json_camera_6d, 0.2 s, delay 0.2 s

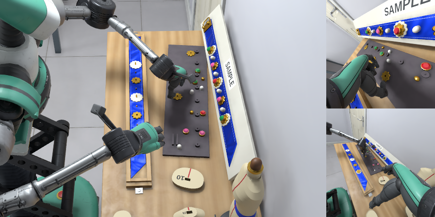R -75 93 1343, -25 38 89, 77 -49 42, 96, tips 15 -12 123, 21 106 124, 4 106 125, -13 107 122, -28 104 102. L 51 -62 1840, -3 70 72, -46 63 -63, 30, tips 16 -16 108, 16 -78 108, 6 -43 74, -10 -40 66, -22 -39 59. Base. Camera 1305, 2 -70 -71
{"right": {"position": [-0.075, 0.093, 1.343], "rotation": [-0.591, -0.789, 0.168, 0.767, -0.486, 0.418], "gripper": 0.096, "thumb": [0.015, -0.012, 0.123], "index": [0.021, 0.106, 0.124], "middle": [0.004, 0.106, 0.125], "ring": [-0.013, 0.107, 0.122], "little": [-0.028, 0.104, 0.102]}, "left": {"position": [0.051, -0.062, 1.840], "rotation": [0.887, 0.347, -0.304, -0.460, 0.629, -0.626], "gripper": 0.030, "thumb": [0.016, -0.016, 0.108], "index": [0.016, -0.078, 0.108], "middle": [0.006, -0.043, 0.074], "ring": [-0.010, -0.040, 0.066], "little": [-0.022, -0.039, 0.059]}, "base": [0.000, 0.000, 0.000]}

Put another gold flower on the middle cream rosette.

{"right": {"position": [-0.075, 0.093, 1.343], "rotation": [-0.591, -0.789, 0.168, 0.767, -0.486, 0.419], "gripper": 0.096, "thumb": [0.015, -0.012, 0.123], "index": [0.021, 0.106, 0.124], "middle": [0.004, 0.106, 0.125], "ring": [-0.013, 0.107, 0.122], "little": [-0.028, 0.104, 0.102]}, "left": {"position": [0.051, -0.041, 1.861], "rotation": [0.887, 0.345, -0.305, -0.460, 0.629, -0.627], "gripper": 0.025, "thumb": [0.016, -0.019, 0.107], "index": [0.016, -0.076, 0.108], "middle": [0.006, -0.043, 0.073], "ring": [-0.010, -0.040, 0.065], "little": [-0.021, -0.039, 0.059]}, "base": [0.000, 0.000, 0.000]}
